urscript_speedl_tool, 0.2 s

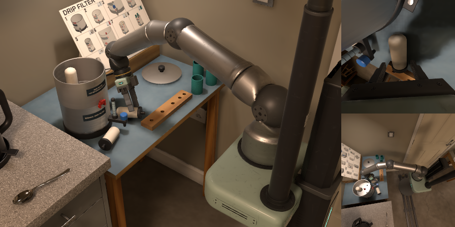R -155 979 1306, 28 87 -40, 17 37 91, 64. Base. Camera 1809, -1 61 79, 100 1 0

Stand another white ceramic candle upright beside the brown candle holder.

speedl(in_tool([0.012, 0.012, 0.063, 0.01, 0.00, 0.02]), a=5)
rq_move(107)
set_base([0.000, 0.000, 0.00])
